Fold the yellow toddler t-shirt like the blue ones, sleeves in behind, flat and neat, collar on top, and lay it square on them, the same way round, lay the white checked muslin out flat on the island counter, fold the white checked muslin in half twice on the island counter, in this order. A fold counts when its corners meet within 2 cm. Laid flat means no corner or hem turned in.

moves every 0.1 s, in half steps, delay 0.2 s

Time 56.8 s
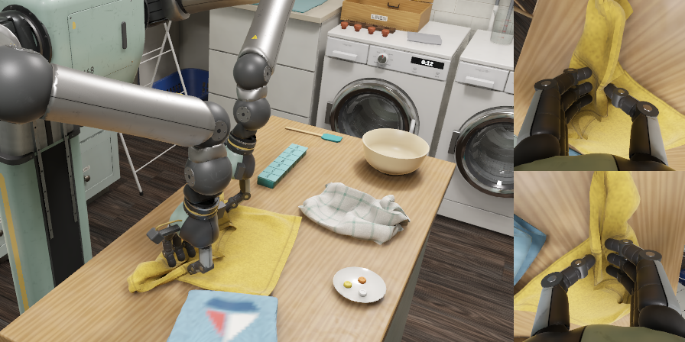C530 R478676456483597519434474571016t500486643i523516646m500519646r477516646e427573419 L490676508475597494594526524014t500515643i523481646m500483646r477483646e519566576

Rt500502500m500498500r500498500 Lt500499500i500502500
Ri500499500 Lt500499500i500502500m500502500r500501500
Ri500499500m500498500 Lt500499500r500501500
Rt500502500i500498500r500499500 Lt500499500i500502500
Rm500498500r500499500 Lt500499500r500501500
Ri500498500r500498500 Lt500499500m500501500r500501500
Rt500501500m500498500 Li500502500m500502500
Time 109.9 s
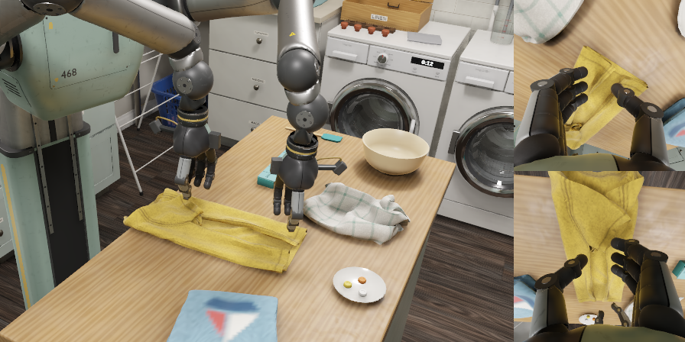C530 R477658495500600500527500596034t500473645i523525647m500525647r477525647e429547452 L527664485494600501515502401034t500527645i523475647m500475647r477475647e523568554

R513496468500474500500 L505500510503468502500
R517496473500474500500e498492506 L505500510501468503500
R520498477501474498500 L505500508501468503500e501498503
R521498478503474499500 L505500508502468504500e497490498
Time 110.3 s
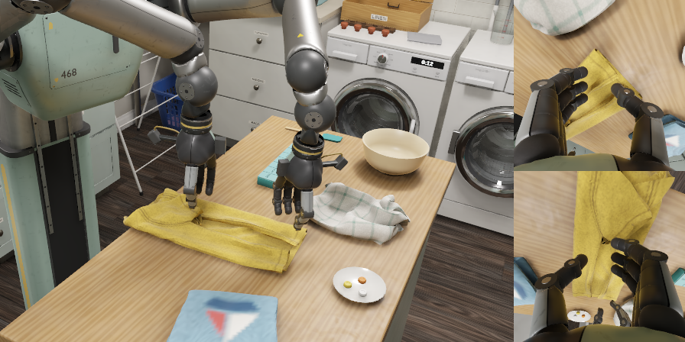C530 R480658488499600500507500600034t500473645i523525647m500525647r477525647e427545451 L529664486491600501538505408034t500527645i523475647m500475647r477475647e525570556

R521498478503474499500 L503500507502468504500e500498500
R522500476504474498500 L503502507502468504500
R524500477506474499500 L503500507501468503500
R524502477504474500500 L503500507501468503500
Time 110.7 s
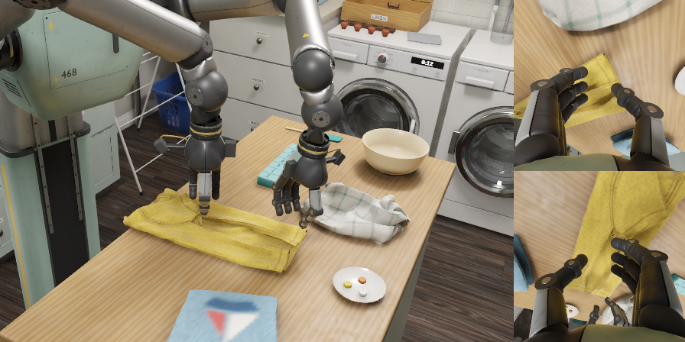C530 R485658483500600502487498599034t500473645i523525647m500525647r477525647e427545451 L531665488488599500559507420034t500527645i523475647m500475647r477475647e525570558

R522502481503474499500 L503498507502468504500
R523502479503474499500 L501498506502470504500
R525500480504474498500 L500500504503470502500
R525502480506474499500 L501500503503468502500e500502500
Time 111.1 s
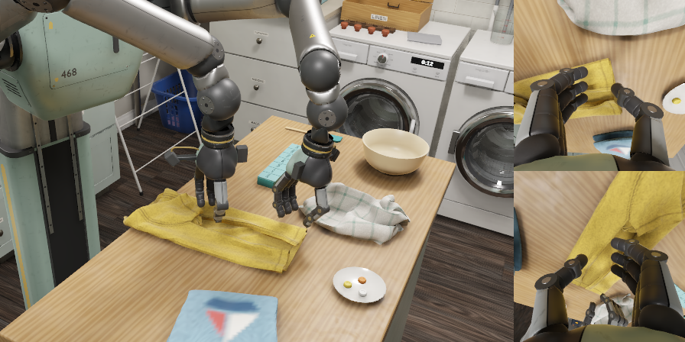C530 R491659478499600505467495594034t500473645i523525647m500525647r477525647e429546452 L532665489486599498577510437034t500527645i523475647m500475647r477475647e526572560

R525502480504474500500 L499498502501468503500e499494502
R525502480503474499500 L497498501501470503500
R526502481504474498500e518526502 L496498502501482503500
R528504482504474498500e521536497
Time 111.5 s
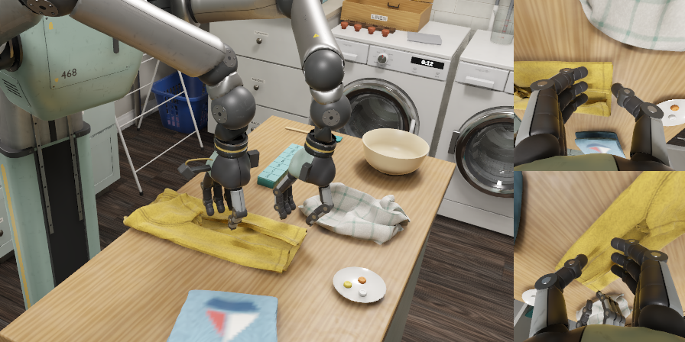C530 R497659473498600508449492586034t500473645i523525647m500525647r477525647e432548454 L532665489484599496589513457034t500527645i523475647m500475647r477475647e527572562

R528506482503476499500e523534505
R528506482504474500500e525528516
R529506485506474499500e527528520
R530506486504474498500e529534518
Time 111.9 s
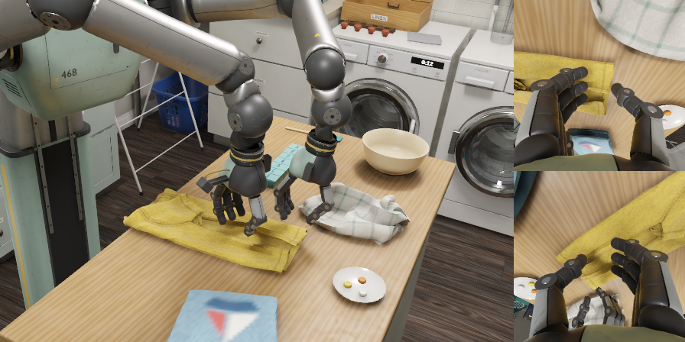C530 R503661469496599511433490574034t500473645i523525647m500525647r477525647e436555455 L532665489483598495591514462034t500527645i523475647m500475647r477475647e527572563

R530506486503476499500e531540522
R533508486503474499500e534544532
R535508487504474498500e535548537
R535508490504474498500e537550546
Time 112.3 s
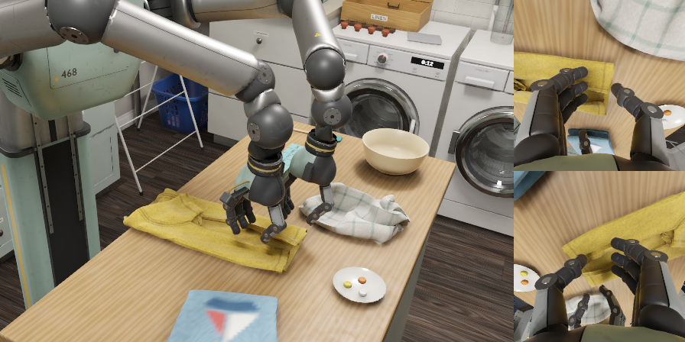C530 R511663466494599513420487559034t500473645i523525647m500525647r477525647e442562460 L532665490483598495591514462034t500527645i523475647m500475647r477475647e527572563

R535510490503474499500
R533508493503476499500
R520504499503486499500
R503500499501496498500
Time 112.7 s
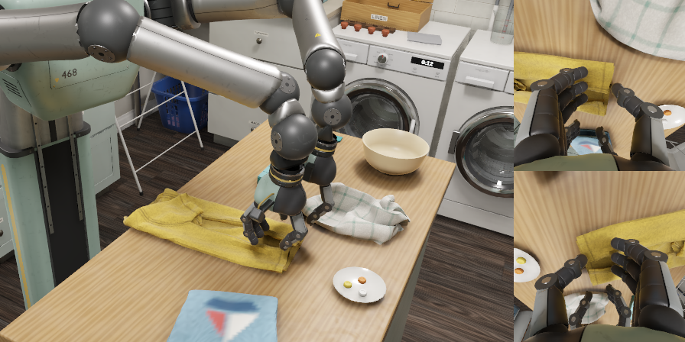C530 R519665463491599514410486541034t500473645i523525647m500525647r477525647e449572470 L532665490483598495591514462034t500527645i523475647m500475647r477475647e527572563

hold
R494498498
hold
hold
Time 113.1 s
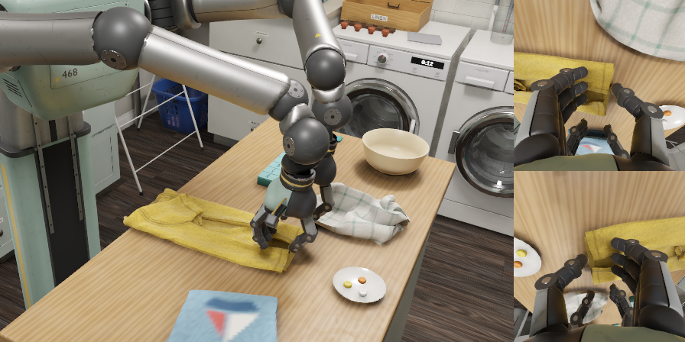C530 R521665463491598515408486537034t500473645i523525647m500525647r477525647e450573471 L532665490483598495591514462034t500527645i523475647m500475647r477475647e527572563

R494498501
R493498500
hold
hold
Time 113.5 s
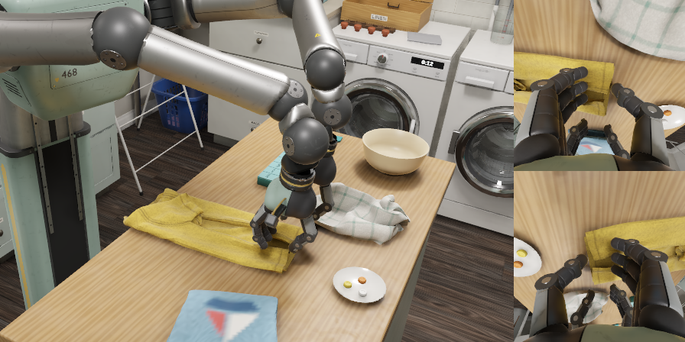C530 R521665463491598515408486537034t500473645i523525647m500525647r477525647e450573471 L532665490483598495591514462034t500527645i523475647m500475647r477475647e527572563

hold
R497508501 L497506501
R497518501498500499500 L498516499501500498500
R497520501 L498520499
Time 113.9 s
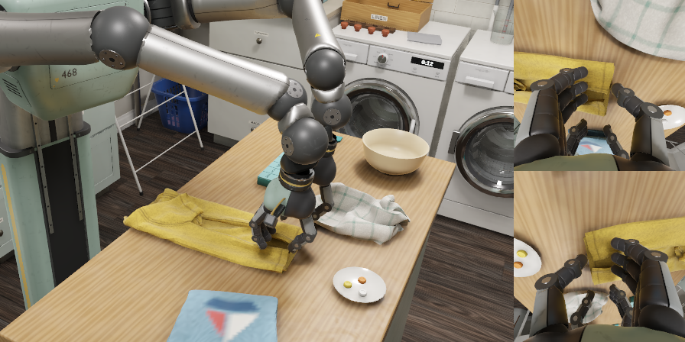C530 R521666463491598515408486537034t500473645i523525647m500525647r477525647e450573471 L532666490483598495591514462034t500527645i523475647m500475647r477475647e527572563

R498520499 L499518497
R498520499498500499500 L498518499
R497520501 L498518499503500499500
R499518502 L500518500
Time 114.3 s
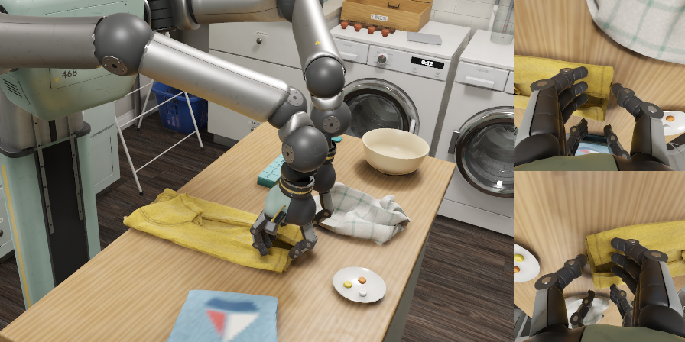C530 R522671463491599514408486537034t500473645i523525647m500525647r477525647e451577471 L533670489484599496591513462034t500527645i523475647m500475647r477475647e527575561

R497520501498500499500e510536511 L498518499
R498520499e508542517 L500518500
R499518502e508540517 L499516502
R497510501e507528512 L497510501
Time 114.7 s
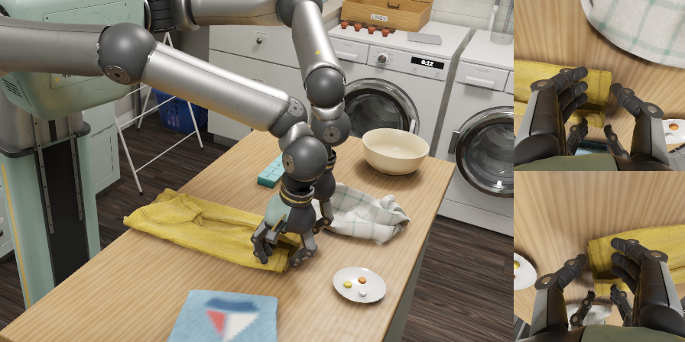C530 R522675463492599513408487537034t500473645i523525647m500525647r477525647e452582473 L533675489484599497591514462034t500527645i523475647m500475647r477475647e527577559

Re503516507
hold
hold
R492502502t500502500i500498500m500498500r500498500 L492508502t500500501i500502500m500502500r500502500
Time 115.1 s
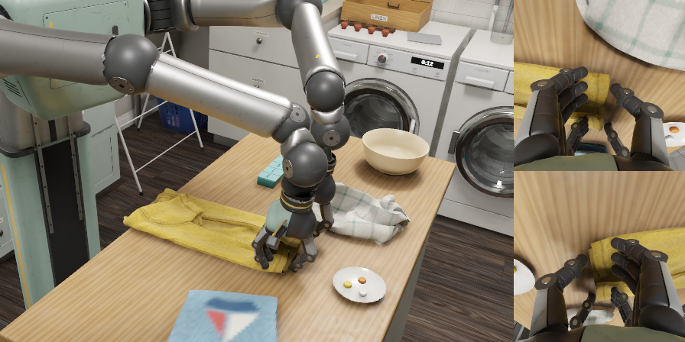C530 R523677463492599513408488537034t500474645i523525647m500525647r477525647e452585474 L533676489485599497592513462033t500525645i523475647m500475647r477475647e527578559

R489502502m500499500 L491508503t500498500
R487502501500500500500t500506498i500497499m500497499r500497499 L488508504t500495499i500503499m500503499r500504499
R486504503t500506498i500497499m500497499r500497499 L487508506t500494499i500503499m500503499
Rt500508498i500496499m500496499r500496499 L487508506t500492498i500504499m500504499r500504499
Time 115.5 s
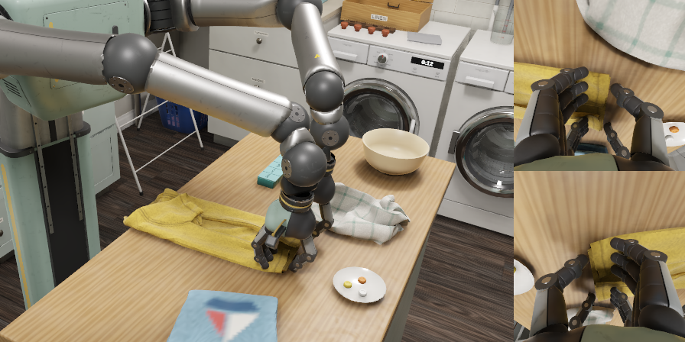C530 R522677463492599512408488537032t500474645i523523647m500524647r477523647e452584473 L533676489485599496592512462031t500526645i523476647m500476647r477477647e527578560

R489502502t500506499 L488506504r500503499
R489502502i500497500m500497500r500497500 L490506505t500494499i500503500m500503500r500503499
R489500502t500504500i500497500r500497500 L491504503r500503500
Rm500498500r500497500 L491504503t500497500i500502500m500502500
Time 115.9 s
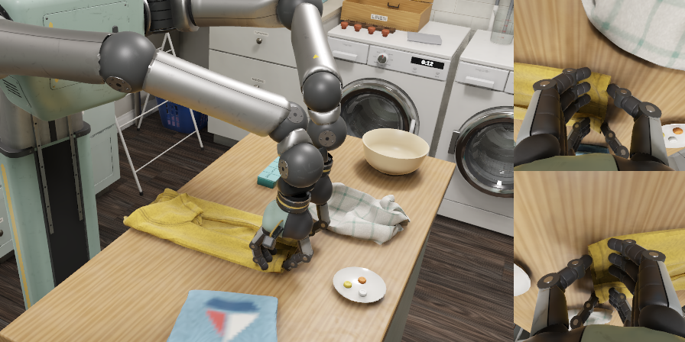C530 R521678463492599512408488537021t500482643i523519645m500520645r477520646e451583471 L532676489485599497592513462020t500518642i523480646m500480646r477481646e527578560

R492502502t500504500i500498500m500498500r500497500 Lt500497500i500502500m500502500r500503500
Ri500498500m500497500 Li500502500m500502500
Rt500503499i500498500r500497499 Lt500498500i500502500m500502500r500502500
Rt500503499i500498500m500498500 Lt500498500i500502500m500502500r500502500
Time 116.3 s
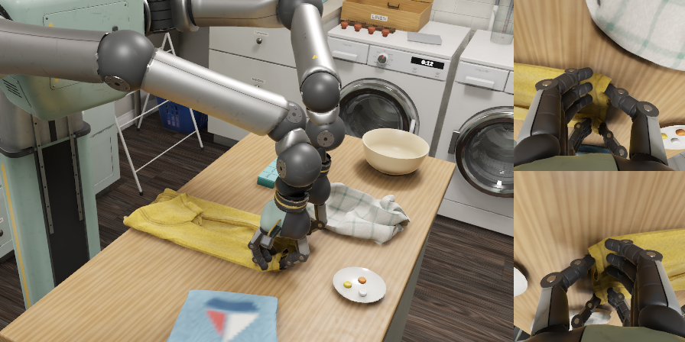C530 R520678464492599512408488537014t500485643i523516645m500517645r477516646e451582471 L531677490484599497591513462014t500515642i523483646m500483645r477484645e527578560

Rm500498500r500498500 L494502501t500498500i500502500
R496502500 Lt500498500i500502500m500502500r500502500
Rt500502500i500498501m500498500r500498500 L494502501t500498500m500502500
R496502500 Lt500498500i500502500m500502500r500502500
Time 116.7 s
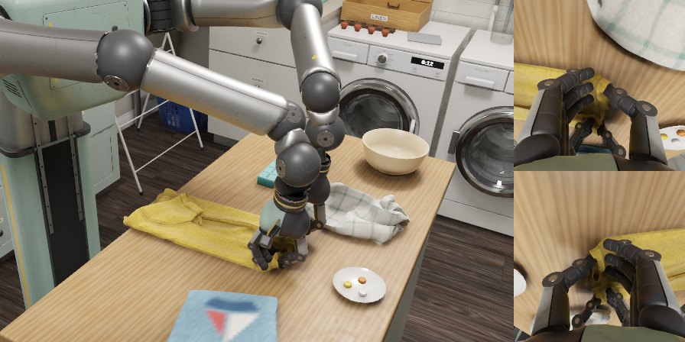C530 R520678464492599512408488537010t500488642i523514645m500515645r477514645e451582471 L531677490484599497591514462011t500513642i523485646m500485645r477486645e527578560

R496502500t500502500m500498500 Lt500498500m500502500
R496502500t500502500i500498500m500498500r500498500 Lt500498500i500502500m500502500r500502500
Ri500498500m500498500 Lt500498500m500502500
Rt500502500i500498500m500497500r500498500 Lt500498500
Ri500497500 Li500502499m500503500r500502499
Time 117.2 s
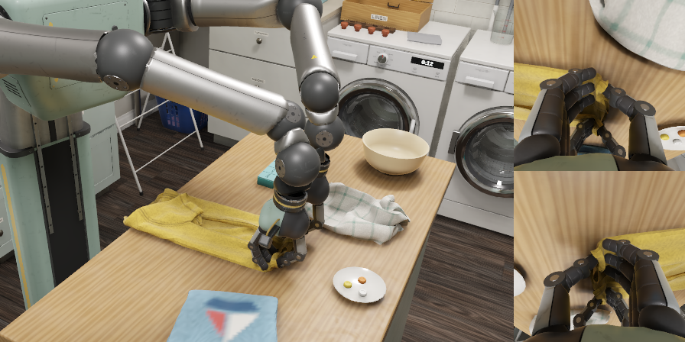C530 R520678464492599512408487537006t500490642i523513645m500513646r477511645e451582471 L530677490484599497591514462007t500511642i523487646m500486645r477488646e528578560

Rt500502500r500498500 Lt500498499
Rt500503499i500497500m500497499 Li500502500r500502500
Rr500498500 Lt500498500r500502500
Rt500503499
Ri500498500 Lt500498500m500503500
Rm500497499 Li500501500r500502500
Ri500498500 Lt500497500m500504500
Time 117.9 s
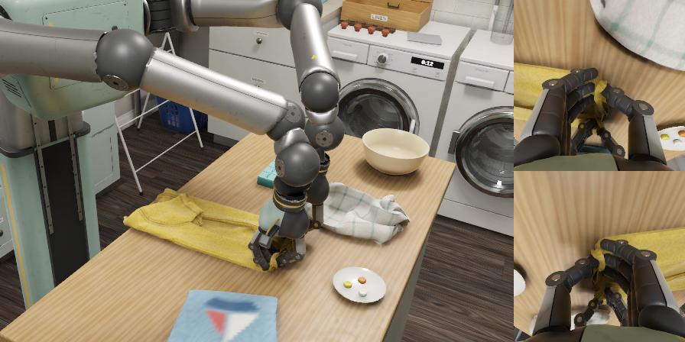C530 R520678464492599512408487537003t500491642i523510645m500512645r477509645e451582471 L530676490484599497591514462004t500509643i523490645m500487646r477490646e528578560

hold
Rr500499499 Lt500497499i500502499r500502499
Lm500505499r500503499
Rr500499500 Lt500497499i500502500
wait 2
Lt500497499
Ri500498500
R493498500499500497500 L496498502499500497500
R489486502500500496500t500503499 L491488503498500496500
R486476503500500496500 L485478505496500495500t500496499i500501500m500505499
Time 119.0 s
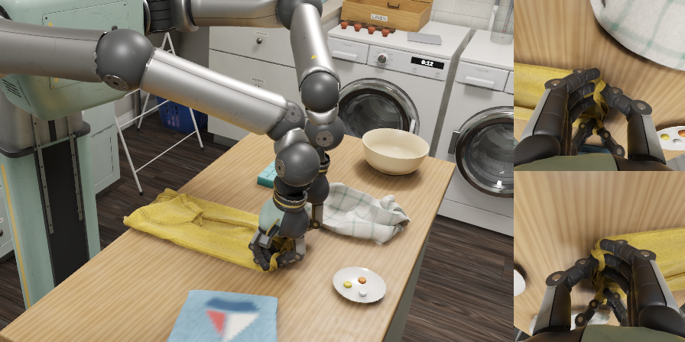C530 R520678464492599512408488537003t500491642i523510645m500512645r477509645e451581469 L530676490484599497591514462003t500508643i523492645m500488646r477492645e528578561

R481472504499500494500m500497500r500499500 L484472506497500493500
R480470506499500494500 L483470508497500493500m500505499r500502500
R482470505500500496500i500499500m500496499 L482472505496500495500t500496498i500501500
R482472505500500496500t500503499r500499499 L485474505498498496500m500506499
